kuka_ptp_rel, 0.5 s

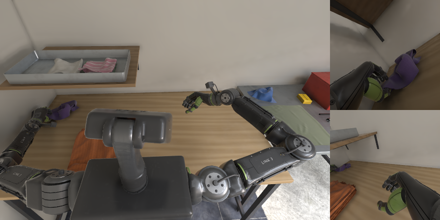R joints 114 77 -101 112 114 -46 42, 461 -213 217, -7 70 -71, 100 9 -1, 38, tips 15 20 124, 21 73 126, 4 74 126, -13 74 122, -27 76 109. L joints 51 66 -59 57 -54 2 133, 640 603 28, 63 12 -77, -76 -13 -64, 20, tips 15 -32 123, 21 -65 125, 4 -69 125, -13 -67 122, -27 -69 110. Torso joints 304. Base. Camera -214 -59 777, 76 -5 -65, -6 -100 1

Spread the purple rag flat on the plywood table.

R: GRIP(37.9)
L: PTP_REL {A1 -1.57, A2 0.47, A3 1.16, A4 1.02, A5 0.17, A6 -0.48, A7 -0.27}
L: GRIP(8.6)
L: SET_thumb({thumb_x 1.3, thumb_y -13.2, thumb_z -2.4})
L: SET_index({index_x -0.6, index_y 7.8, index_z -1.8})
L: SET_middle({middle_x 0.0, middle_y 5.1, middle_z -0.7})
L: SET_ring({ring_x 0.2, ring_y 7.6, ring_z 0.0})
L: SET_little({little_x -0.1, little_y 8.6, little_z 0.0})
